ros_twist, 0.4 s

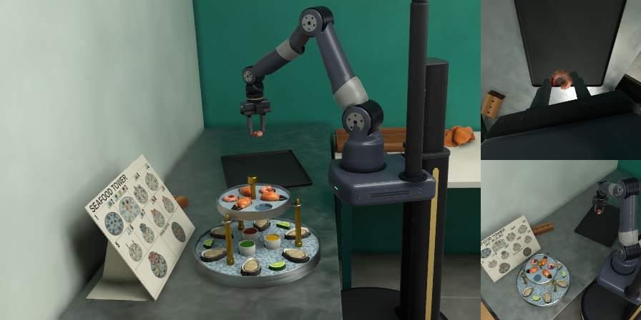R 398 -298 203, 1 -1 -100, -95 -31 0, 42. Base. Camera 588 1719 761, -6 -95 -32, -99 8 -7

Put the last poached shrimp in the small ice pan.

twist: {linear: {x: 0.023, y: 0.270, z: 0.075}, angular: {x: 0.00, y: 0.00, z: 0.00}}
gripper: {position: 0.039}
cmd_vel: {linear: {x: 0.000, y: 0.000}, angular: {z: 0.000}}
